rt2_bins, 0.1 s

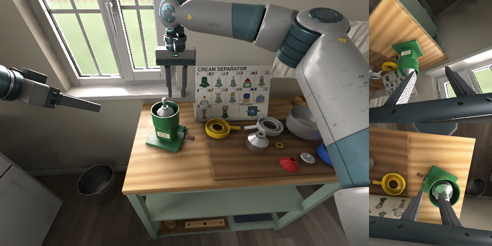R 659 -42 270, 0 0 -100, 11 99 0, 42. L 568 254 306, 60 -37 -71, 52 85 0, 80. Base. Camera 139 -7 579, 74 -9 -67, -12 -99 0

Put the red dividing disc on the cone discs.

0 120 111 127 128 129 126 166 128 128 128 128 128 128 96 128 128 128
